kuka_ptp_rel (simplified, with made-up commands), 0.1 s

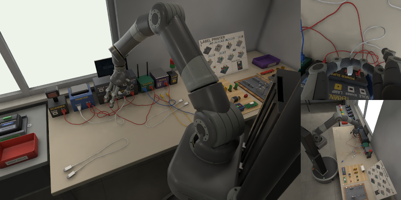R joints 39 49 15 84 -27 59 -105, 619 -283 108, 1 6 -100, 38 92 6, 0, tips 0 -13 158, 30 98 175, 0 7 160, -30 95 176. Torso joints 797. Base. Camera 54 460 816, 35 -69 -63, -90 -44 -2

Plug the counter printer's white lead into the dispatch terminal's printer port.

PTP_REL {A1 0.60, A2 1.03, A3 -1.15, A4 -2.39, A5 0.48, A6 0.97, A7 1.72}
